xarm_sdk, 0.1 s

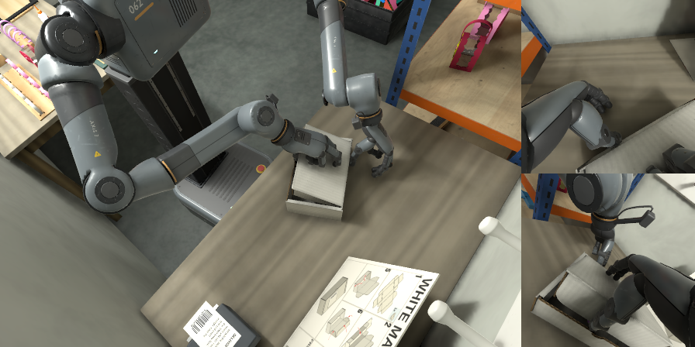R 520 -16 101, 11 4 -99, 93 36 12, 88, tips 17 -5 124, 28 98 125, 6 99 124, -13 40 67. L 632 57 40, -18 -46 -87, -92 -23 32, 50, tips 17 -14 124, 27 -80 125, 6 -80 124, -13 -40 66. Base. Camera 741 -409 869, -37 32 -87, 82 55 -15
right.set_servo_cartesian([519.6, -15.6, 100.7, 173.2, 0.2, 111.0])
right.set_gripper_position(775)
right.move_thumb(17.2, -5.1, 123.5)
right.move_index(28.3, 98.4, 124.9)
right.move_middle(5.6, 99.4, 124.4)
right.move_ring(-13.1, 40.5, 66.9)
left.set_servo_cartesian([632.2, 56.8, 40.3, 159.8, -22.4, -67.7])
left.set_gripper_position(445)
left.move_thumb(17.2, -13.6, 123.8)
left.move_index(26.6, -80.3, 124.9)
left.move_middle(5.6, -80.4, 124.2)
left.move_ring(-13.1, -40.0, 66.3)
base.move(0.0, 0.0, 0.0)

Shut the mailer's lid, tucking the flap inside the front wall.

right.set_servo_cartesian([517.8, -16.5, 93.0, 173.4, -0.3, 111.1])
right.set_gripper_position(646)
right.move_thumb(17.8, -0.1, 124.9)
right.move_index(28.3, 95.7, 125.5)
right.move_middle(5.6, 93.4, 125.3)
right.move_ring(-13.0, 40.6, 66.9)
left.set_servo_cartesian([632.4, 56.1, 39.4, 159.8, -22.4, -67.7])
left.set_gripper_position(479)
left.move_thumb(17.1, -9.7, 124.0)
left.move_index(26.9, -80.1, 124.9)
left.move_middle(5.6, -80.6, 124.2)
left.move_ring(-13.3, -39.9, 66.4)
